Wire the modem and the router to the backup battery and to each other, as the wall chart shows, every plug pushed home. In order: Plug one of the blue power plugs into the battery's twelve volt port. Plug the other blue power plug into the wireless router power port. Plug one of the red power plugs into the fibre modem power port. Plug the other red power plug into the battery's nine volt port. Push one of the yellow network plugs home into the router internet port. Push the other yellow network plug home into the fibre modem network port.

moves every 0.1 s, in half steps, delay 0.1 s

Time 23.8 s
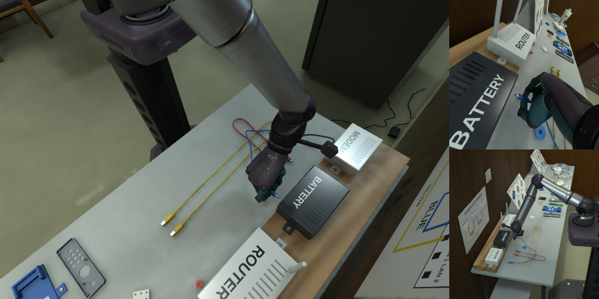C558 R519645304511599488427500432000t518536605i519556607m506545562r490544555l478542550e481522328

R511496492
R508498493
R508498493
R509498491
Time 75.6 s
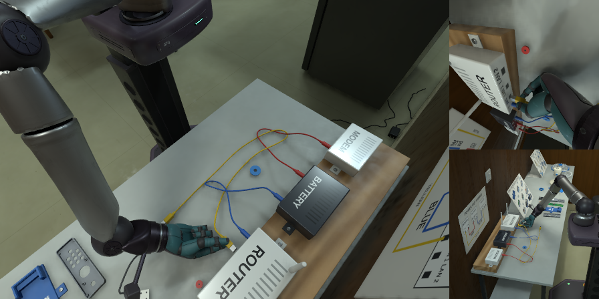C558 R489641273599497514505599491001t517535624i516557625m507545562r490543556l478542551e423541318

R510496494
R509496495
hold
Rt502517494i503483493
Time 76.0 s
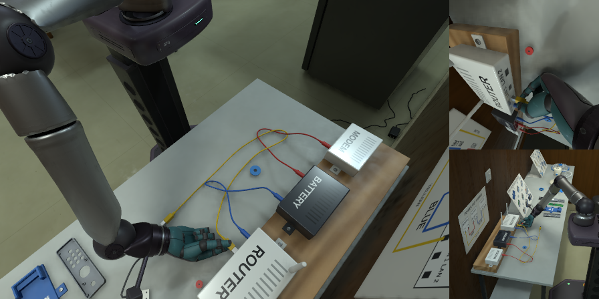C558 R490642272599496515505599491001t516535624i516557625m507545562r490543556l478542551e424542317

Rt503519493i504480492
Rt503522491i504477490
R504494500t502524490i501473487
Rt502527488i497470483
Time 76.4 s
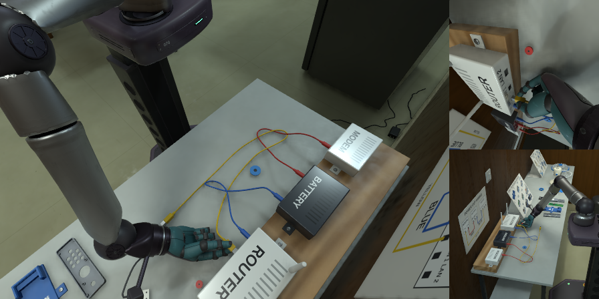C558 R490642272599496514505599491000t517537624i522558626m507545562r490543556l478542551e424542317

R504496502500500500500t505528487
Ri506470484
hold
R504496502
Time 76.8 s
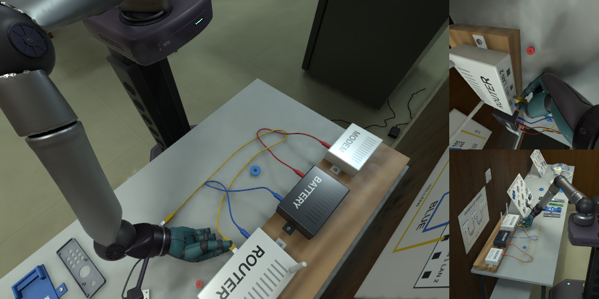C558 R491641272599497514505599491000t515536624i516557625m507545562r490543556l478542551e425542317

R504496500
R508494497
R511494496i506471485
hold
